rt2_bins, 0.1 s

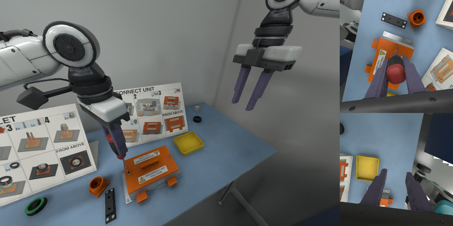R 450 -299 1158, 0 -1 -100, -95 -30 1, 42. L 395 106 1071, 1 -1 -100, 70 72 0, 29. Base. Camera 157 -12 1344, 82 -12 -57, -14 -99 0

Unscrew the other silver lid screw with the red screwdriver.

0 128 128 128 128 128 128 172 128 128 126 128 128 149 255 128 128 128
